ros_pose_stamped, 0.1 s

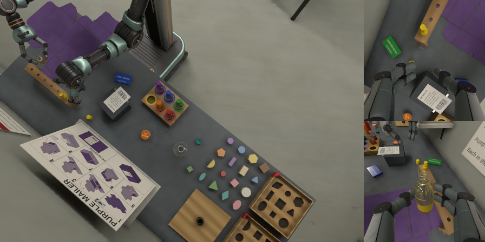R 585 -52 193, 33 70 -63, 94 -31 14, 30, tips 0 -24 144, 12 24 146, -12 23 146. L 597 193 184, 18 -15 -97, -90 -42 -10, 34, tips 0 26 145, 12 -25 146, -12 -25 146. Base. Camera 554 746 1303, -13 -10 -99, -63 78 0
right_pose: {position: {x: 0.5853, y: -0.0520, z: 0.1932}, orientation: {x: -0.714, y: -0.553, z: -0.382, w: 0.196}}
right_gripper: {position: 0.0301}
right_thumb: {thumb_x: 0.0000, thumb_y: -0.0236, thumb_z: 0.1444}
right_index: {index_x: 0.0115, index_y: 0.0238, index_z: 0.1459}
right_middle: {middle_x: -0.0115, middle_y: 0.0234, middle_z: 0.1462}
left_pose: {position: {x: 0.5972, y: 0.1926, z: 0.1839}, orientation: {x: 0.835, y: -0.538, z: 0.116, w: 0.015}}
left_gripper: {position: 0.0341}
left_thumb: {thumb_x: 0.0000, thumb_y: 0.0262, thumb_z: 0.1454}
left_index: {index_x: 0.0115, index_y: -0.0250, index_z: 0.1462}
left_middle: {middle_x: -0.0115, middle_y: -0.0249, middle_z: 0.1465}
base: {forward: 0.0000, left: 0.0000, turn_left: 0.000}

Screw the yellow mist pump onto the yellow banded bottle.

right_pose: {position: {x: 0.5854, y: -0.0526, z: 0.1933}, orientation: {x: -0.714, y: -0.553, z: -0.382, w: 0.197}}
right_gripper: {position: 0.0156}
right_thumb: {thumb_x: 0.0000, thumb_y: 0.0045, thumb_z: 0.1323}
right_index: {index_x: 0.0115, index_y: 0.0000, index_z: 0.1369}
right_middle: {middle_x: -0.0115, middle_y: -0.0024, middle_z: 0.1362}
left_pose: {position: {x: 0.6261, y: 0.1517, z: 0.1715}, orientation: {x: 0.839, y: -0.541, z: 0.062, w: 0.011}}
left_gripper: {position: 0.0340}
left_thumb: {thumb_x: 0.0000, thumb_y: 0.0266, thumb_z: 0.1450}
left_index: {index_x: 0.0115, index_y: -0.0253, index_z: 0.1463}
left_middle: {middle_x: -0.0115, middle_y: -0.0246, middle_z: 0.1465}
